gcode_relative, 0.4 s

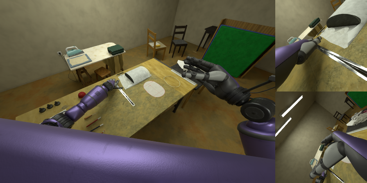R 621 -207 1389, 31 95 4, 95 -31 -11, 168, tips 26 -19 216, 37 182 218, 7 183 219, -22 184 213, -49 181 180. L 903 432 759, 11 4 -99, -93 -35 -12, 52, tips 97 -182 130, 47 -251 169, 8 -268 178, -31 -253 171, -69 -211 155. Head 8 48. Camera 113 11 1712, 65 9 -75, 14 -99 0

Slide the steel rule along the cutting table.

T2 G91 G1 X-59.0 Y-59.1 Z-0.2 A0.0 B0.0 C0.0 S49.3
